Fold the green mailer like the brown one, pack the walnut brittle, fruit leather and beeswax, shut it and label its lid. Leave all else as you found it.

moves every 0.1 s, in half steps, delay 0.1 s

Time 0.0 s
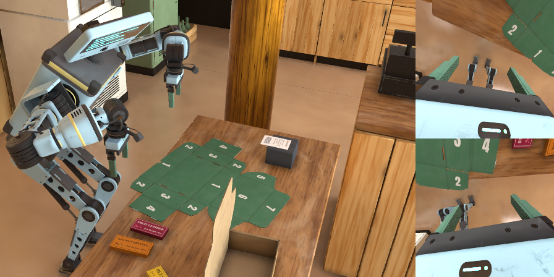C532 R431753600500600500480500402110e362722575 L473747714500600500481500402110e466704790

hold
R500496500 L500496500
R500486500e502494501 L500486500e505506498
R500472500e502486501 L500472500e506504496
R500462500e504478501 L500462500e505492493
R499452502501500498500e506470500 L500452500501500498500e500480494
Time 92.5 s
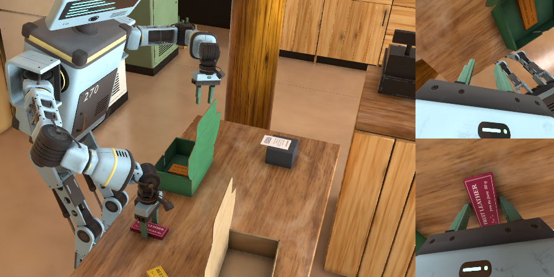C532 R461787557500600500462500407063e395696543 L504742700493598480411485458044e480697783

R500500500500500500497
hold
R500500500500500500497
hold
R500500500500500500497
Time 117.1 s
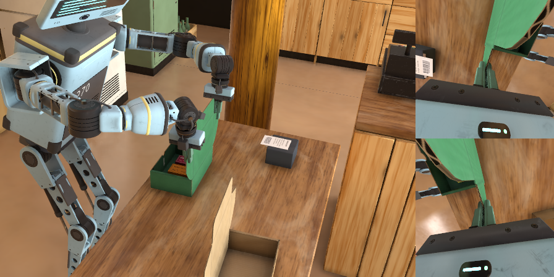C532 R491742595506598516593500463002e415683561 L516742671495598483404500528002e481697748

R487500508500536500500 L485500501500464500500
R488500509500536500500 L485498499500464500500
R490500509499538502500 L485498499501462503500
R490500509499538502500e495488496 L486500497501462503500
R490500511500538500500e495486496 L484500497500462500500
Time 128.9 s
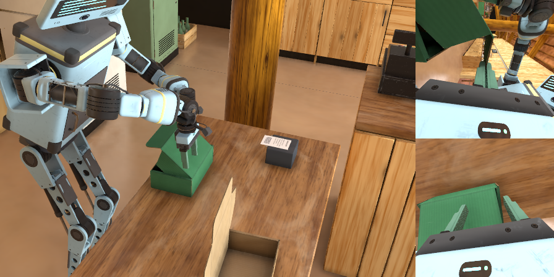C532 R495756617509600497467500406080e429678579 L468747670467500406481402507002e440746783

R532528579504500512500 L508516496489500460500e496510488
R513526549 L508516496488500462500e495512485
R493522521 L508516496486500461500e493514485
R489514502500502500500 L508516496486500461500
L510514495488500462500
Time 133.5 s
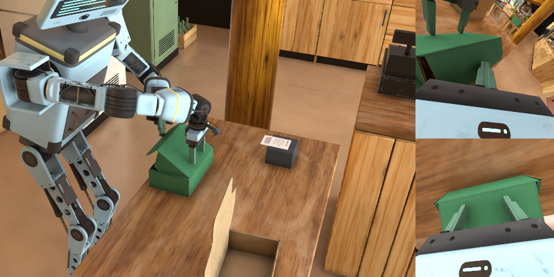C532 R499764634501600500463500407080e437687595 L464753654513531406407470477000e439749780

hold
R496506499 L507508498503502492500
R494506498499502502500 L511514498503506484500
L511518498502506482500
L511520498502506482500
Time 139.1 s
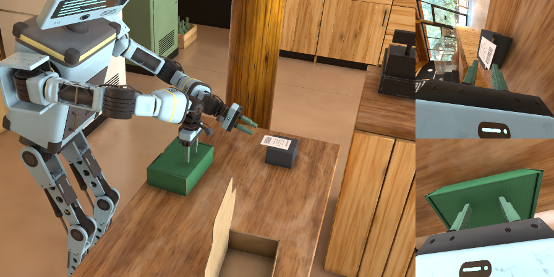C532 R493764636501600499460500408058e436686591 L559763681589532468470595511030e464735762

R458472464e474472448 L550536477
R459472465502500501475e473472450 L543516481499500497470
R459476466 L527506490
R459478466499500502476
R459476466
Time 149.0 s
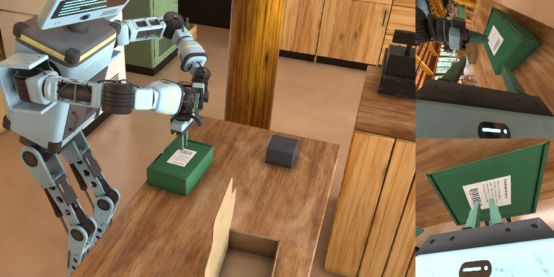C532 R484758641500600500460500409027e435681590 L495746682491534406504594534080e465690792

R459452405499500502526e445460415
R458456403e440468417
R459456405499500502525e436472422 L500502500
R459454405e430474427
R462456410e430478435
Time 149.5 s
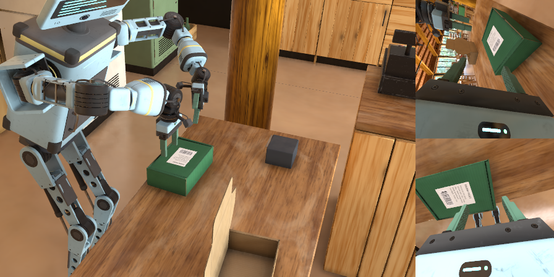C532 R473746616500600500459500409080e420670569 L495746681491534406504594534080e465691791

R477474445
R491494482
R500502500
R502500501500500500500
R500500500
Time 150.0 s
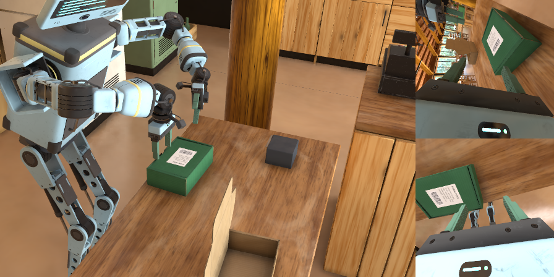C532 R468741606500600500459500409080e411668560 L495746682491534406504594534080e465691791

hold
hold
hold
hold
hold
hold
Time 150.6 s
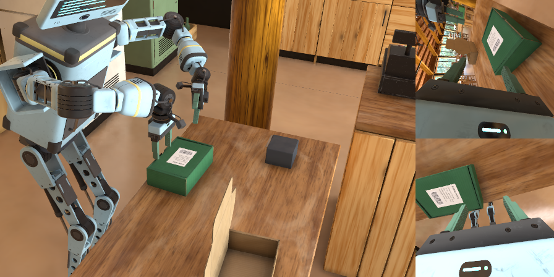C532 R468741606500600500459500409080e411668560 L495746681491534406504594534080e465690791

hold
hold
hold
hold
hold
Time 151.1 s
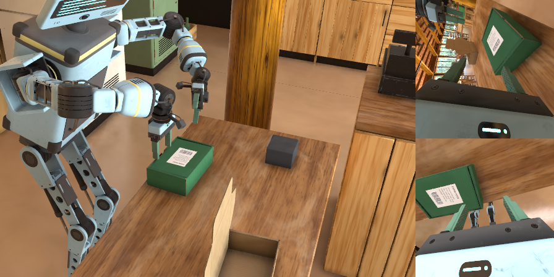C532 R468741606500600500459500409080e411668560 L495746681491534406504594534080e465691791

done
